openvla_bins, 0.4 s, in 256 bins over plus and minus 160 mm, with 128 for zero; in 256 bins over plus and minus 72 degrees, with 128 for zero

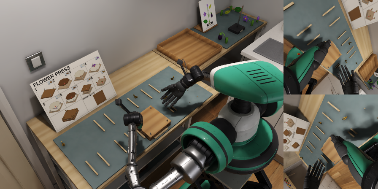R 100 18 1367, -83 54 -15, -1 26 96, 30, tips 55 104 75, 27 143 97, 4 154 102, -17 141 102, -40 123 85. L 11 81 1307, 56 -37 74, 47 -59 -65, 30, tips 56 -104 74, 27 -143 97, 4 -154 101, -17 -145 98, -40 -123 85. Base. Camera 1173, 0 -70 -71

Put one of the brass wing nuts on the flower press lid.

128 128 128 128 128 128 79 128 128 128 128 128 128 128 128 128 128 128 128 128 128 128 128 128 128 128 128 128 79 128 128 128 128 128 128 128 128 128 128 128 128 128 128 128 128 138 128
